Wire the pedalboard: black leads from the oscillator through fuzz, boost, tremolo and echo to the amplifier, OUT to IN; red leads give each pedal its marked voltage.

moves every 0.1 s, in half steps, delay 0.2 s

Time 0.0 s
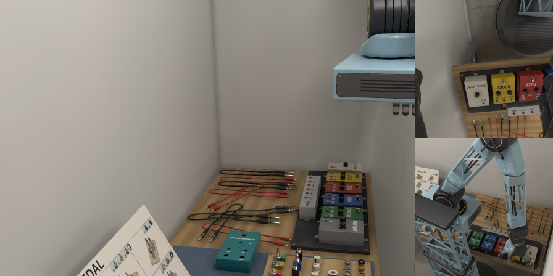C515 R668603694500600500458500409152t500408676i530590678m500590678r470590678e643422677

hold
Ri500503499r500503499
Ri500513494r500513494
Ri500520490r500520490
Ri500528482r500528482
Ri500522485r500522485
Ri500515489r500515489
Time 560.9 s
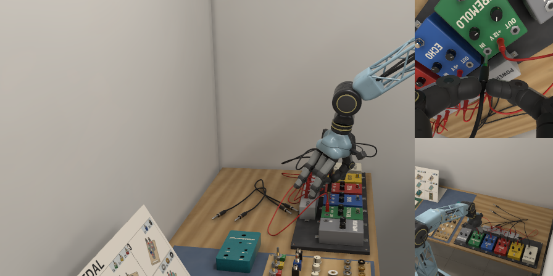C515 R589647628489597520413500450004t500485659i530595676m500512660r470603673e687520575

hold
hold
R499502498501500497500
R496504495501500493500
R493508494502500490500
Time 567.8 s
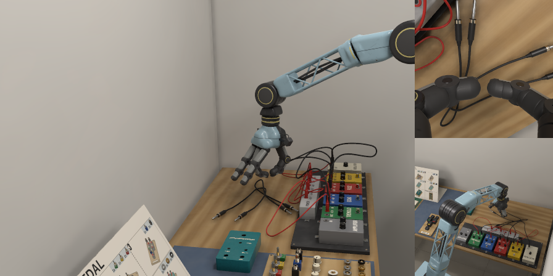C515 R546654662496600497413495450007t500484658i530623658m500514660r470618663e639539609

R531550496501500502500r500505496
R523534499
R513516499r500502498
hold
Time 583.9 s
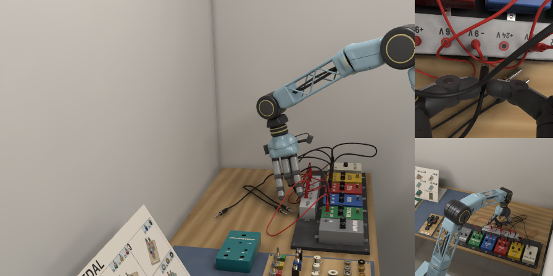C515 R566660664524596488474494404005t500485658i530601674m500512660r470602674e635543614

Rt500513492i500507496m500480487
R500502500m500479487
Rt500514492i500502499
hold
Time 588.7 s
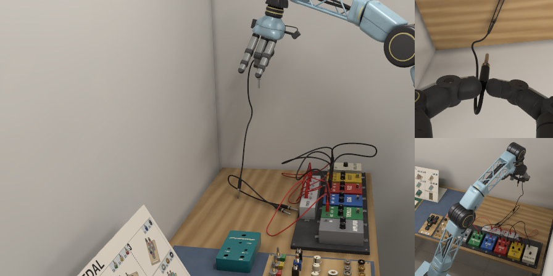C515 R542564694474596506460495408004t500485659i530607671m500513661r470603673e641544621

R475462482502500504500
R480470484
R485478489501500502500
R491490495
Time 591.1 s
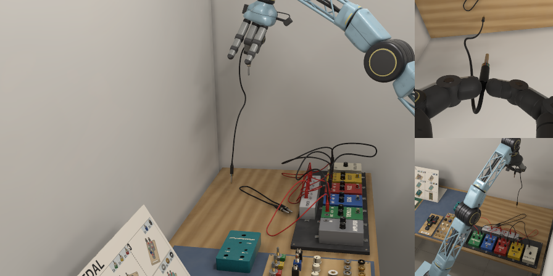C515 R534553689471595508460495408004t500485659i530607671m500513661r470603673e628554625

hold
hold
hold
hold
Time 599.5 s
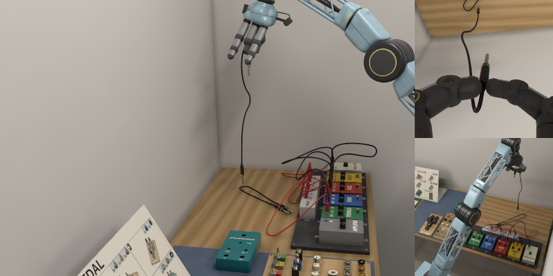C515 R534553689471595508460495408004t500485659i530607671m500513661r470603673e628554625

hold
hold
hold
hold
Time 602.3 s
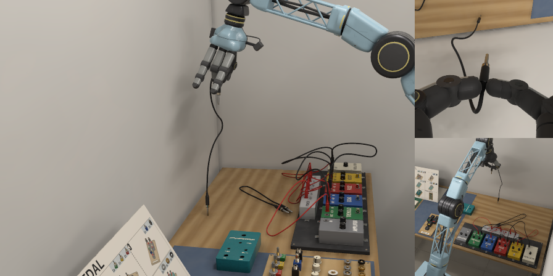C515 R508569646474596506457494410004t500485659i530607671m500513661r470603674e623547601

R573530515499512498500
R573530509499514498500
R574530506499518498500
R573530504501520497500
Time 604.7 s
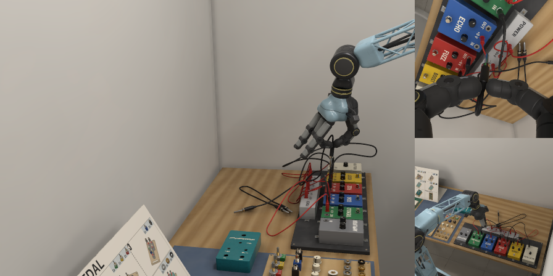C515 R593623639494597523403499478004t500485659i530607671m500513661r470603674e695520573

R500572500
R500566500
R500550500
R500534500
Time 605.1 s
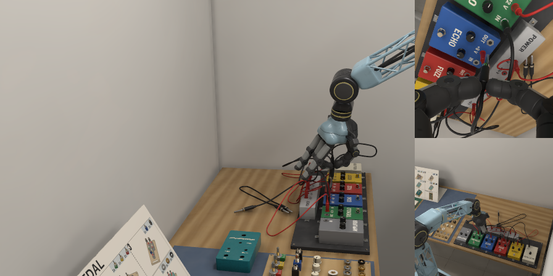C515 R593640639495597523403500478004t500485659i530607671m500513661r470603674e688520575

R501518497
hold
R500500500
hold
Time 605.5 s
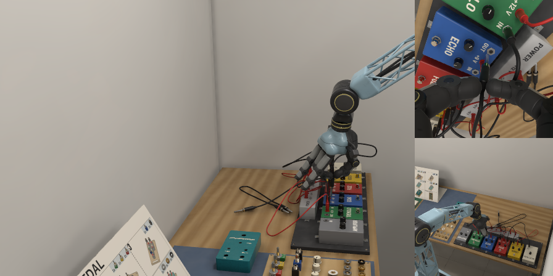C515 R593647638495597523403500478004t500485659i530607671m500513661r470603674e685520577

hold
R495502498501500497500
R490504498502500495500
R488506496501500493500
R490506496501500493500
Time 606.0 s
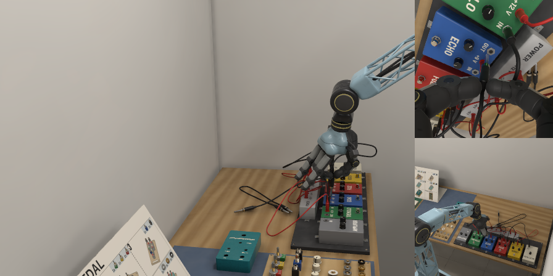C515 R593647638495597523403500478004t500485659i530607671m500513661r470603674e684520577

R492506497502500495500
R496508500
R498512501
R499512503
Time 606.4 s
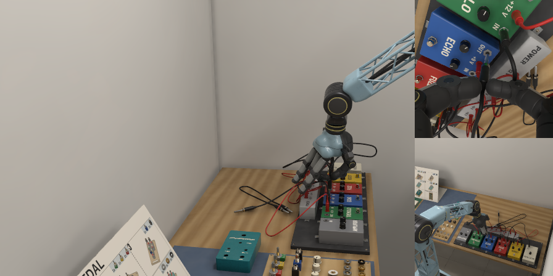C515 R590648638500597525403505478004t500485659i530607671m500513661r470603674e680521578

R498510505
R500510504
R500510500
R499510498
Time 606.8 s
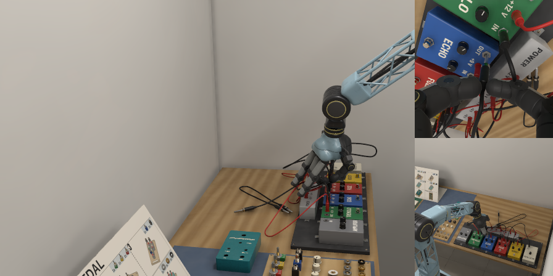C515 R590650638500597525403506478004t500485659i530607671m500513661r470603674e678521579

R499508498
hold
hold
Rt500516490m500475484
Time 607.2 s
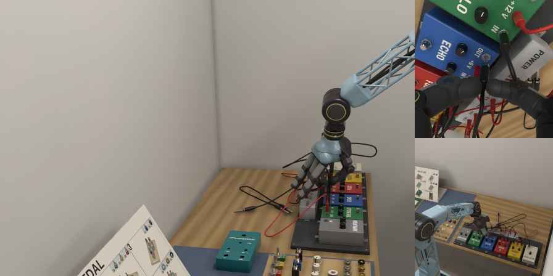C515 R590652638500597525403506478004t500485659i530607671m500513661r470603674e677521579

R501510502490500502500t500522484m500466474r500506496
R499518503479500502500t500523483m500465472
R500524504473500503500r500505497
R499524503473500503500t500524482
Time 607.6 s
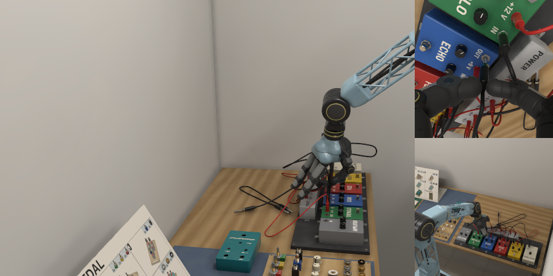C515 R590653638499597522403504478004t500485659i530607671m500513661r470603673e676521580

R500522500484500502500
R500528500494500500500
R499530498
R500526500
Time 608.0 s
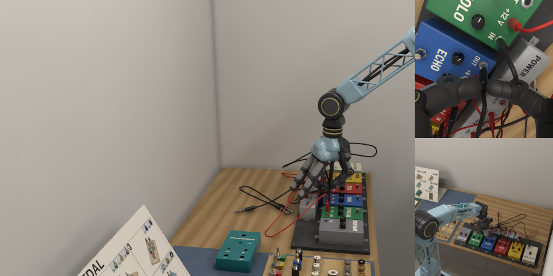C515 R590655638497600506403499477005t500485658i530607671m500513661r470607671e673522583

R500524500
R500528500
hold
R500528500497500499500
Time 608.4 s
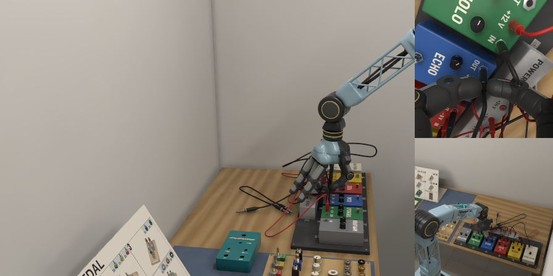C515 R590658638497600506403498477005t500485658i530607671m500513660r470608670e672523584

hold
hold
hold
hold
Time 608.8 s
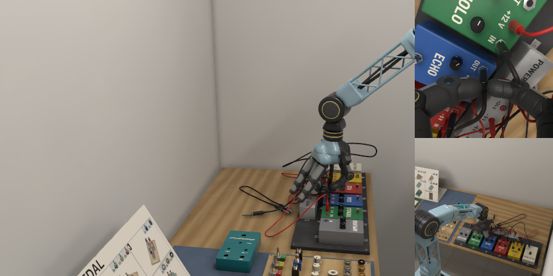C515 R590658638497600506403498478005t500485658i530607671m500514660r470608670e672523584

hold
hold
R499516498t500522486i500503498m500466476r500501499
R499504498t500512492i500509494m500478487r500505496
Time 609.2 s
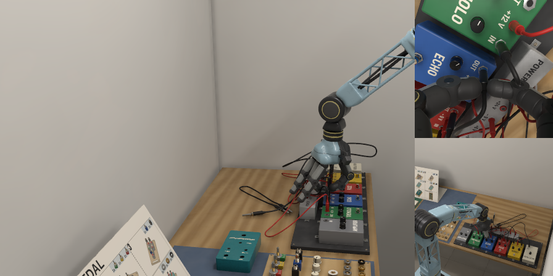C515 R590658638497600506403498478005t500485658i530607671m500514660r470608670e672523584

R499502498t500500498i500509493m500496497r500510493
R499500498t500495500i500515488m500505500r500519485
R499488498t500494500i500513489m500506500
R500472500t500494500m500508501r500511491
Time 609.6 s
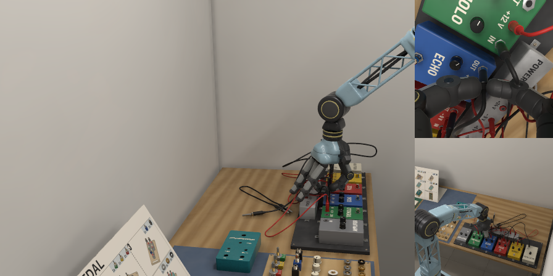C515 R590658638497600505403498478005t500485658i530611668m500513660r470608670e672523584

R500460500t500497500i500509492
R500452500i500505496m500504500
R500438500t500501500i500505496m500502500
R500422500m500499500
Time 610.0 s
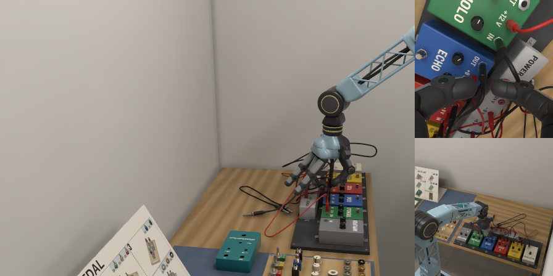C515 R590652638497600505403498478017t500479658i530620661m500519660r470624657e674522582

R498410501m500497500
R494406502500504500500
R472418505497520499500
R442440511496536500500i500502498
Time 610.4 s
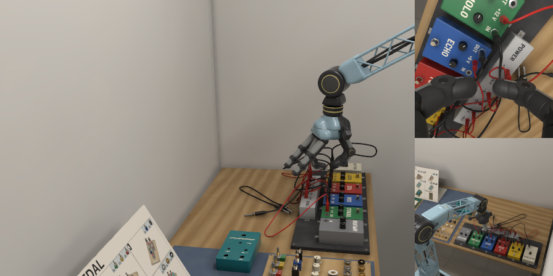C515 R589636638497600505403498477017t500480658i530623658m500520660r470625657e682521579

R416474516496550500500
R406496518496560502500
R401506517497564503500
R401510517496564506500
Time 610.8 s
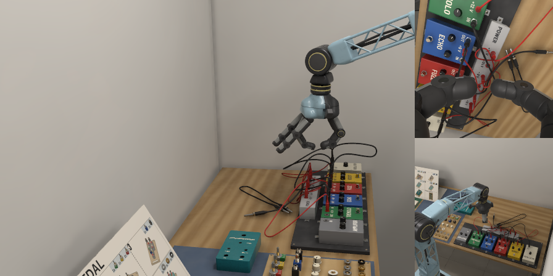C515 R578622640498600504400498502015t500480658i530623659m500518660r470625657e676522581

R409520516498564505500
R419536514500564504500t500502500i500502498m500498500
R432554509500564506500t500501500m500499500
R444570506502564506500t500502499i500501499m500497499r500499501
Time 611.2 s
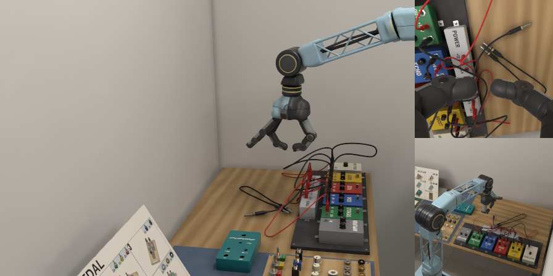C515 R558624644498600503413497549015t500480658i530623659m500518660r470625657e657527588

R450580505502564504500t500501500i500502498m500499500r500500499
R454586504503562503500t500500499
R460582503503558503500t500502499i500502498m500497499r500499501
R467572503503550503500t500501500i500503497m500499500r500503497
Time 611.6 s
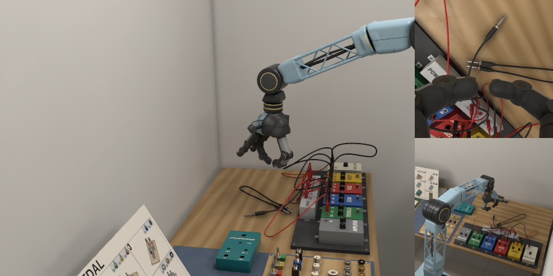C515 R544638645498600505446495584011t500481658i530622660m500516660r470624657e642533590

R473556503503540503500t500500501r500504496
R481540501503528501500t500502500i500502498m500497499r500502498
R491520499501514502500t500501500i500504496m500499500r500503497
R498506501501504502500i500504496
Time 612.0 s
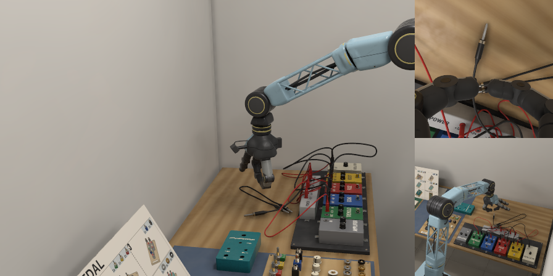C515 R537654646500600508482492598009t500482658i530621661m500515660r470621660e630540589

Rt500502499i500503498m500497499r500502498
Rt500501500i500505496m500500501r500504496
R500502500t500502499i500503497m500497499r500503497
R502512499500502500500t500501500i500503497m500502501r500505496
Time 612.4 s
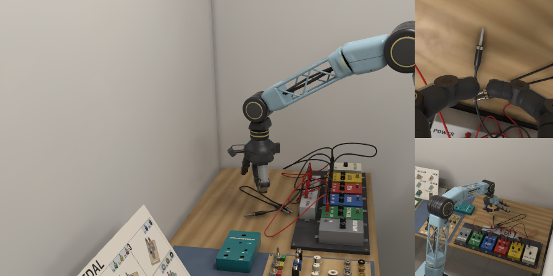C515 R536656646500600508489492599007t500483658i530620661m500513659r470620661e628541589

R506528500500506500500
R508544499500508500500i500505496m500502501
R512552497500510500500r500504496
R512552497501510502500i500503497
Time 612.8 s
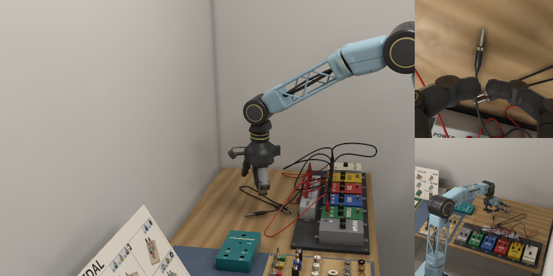C515 R536659646500600508491492599005t500484657i530621660m500513660r470621660e627541589

R511546500501508502500r500503497
R509534501500508500500r500504496
R506524500500506500500r500503497
R502512499r500505496
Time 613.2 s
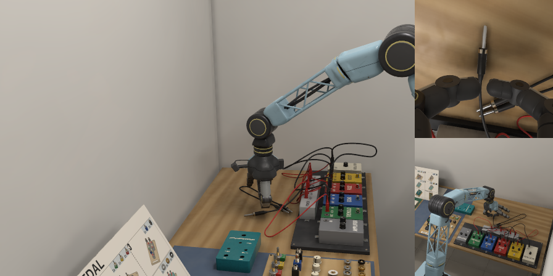C515 R539670646500600509498491600006t500484657i530625657m500513660r470621660e624543589

R500504500
Rr500504497
Rr500501499
hold
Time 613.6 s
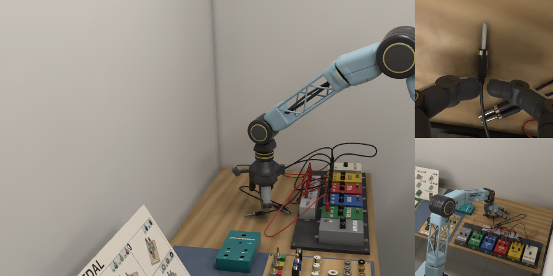C515 R539673646500600509500491600006t500485657i530625657m500513660r470624658e623544589

R500504500
R500510500
R500512500
R500510500
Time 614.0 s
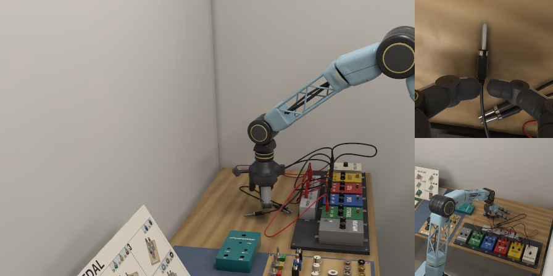C515 R539674646500600509500491600006t500485657i530625657m500513660r470623658e623544589

R500510500
R500512500
R500512500
R502510499
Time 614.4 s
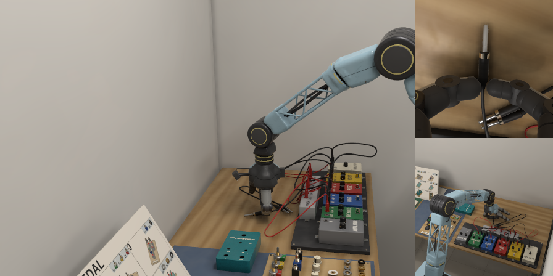C515 R539676646500600509500491600006t500485657i530625657m500513660r470623659e622545589

R502510499
R500512500t500500501
R500512500
R500498500
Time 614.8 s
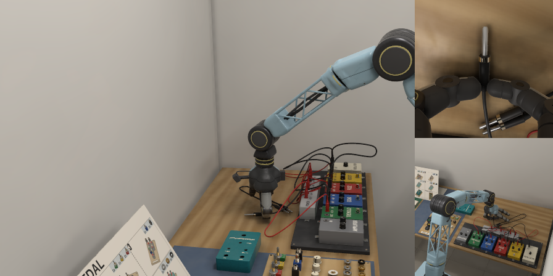C515 R539679646500600509500491600006t500484657i530625657m500514660r470623659e621546590

hold
Rm500498500
hold
hold
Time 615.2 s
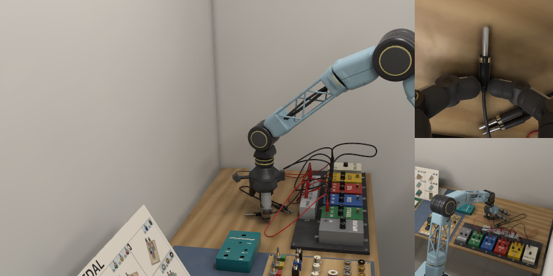C515 R539679646500600509500491600007t500484658i530625657m500515660r470623659e621546590

hold
R500498500
R500496500t500502499m500497499
Rt500504498i500496503m500494497r500499500
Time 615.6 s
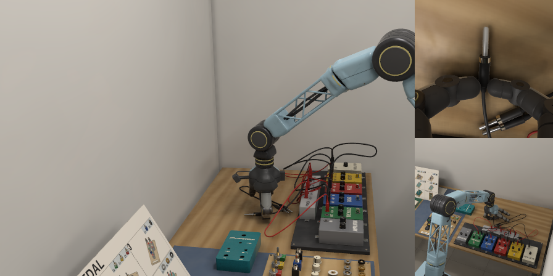C515 R539679646500600509500491600007t500484659i530625657m500514661r470623659e621546590

Rt500506496i500493506m500491495r500495504
Rt500506496i500493506m500490494r500492506
Rt500506497i500492506r500493505
Ri500492506m500491495r500495503
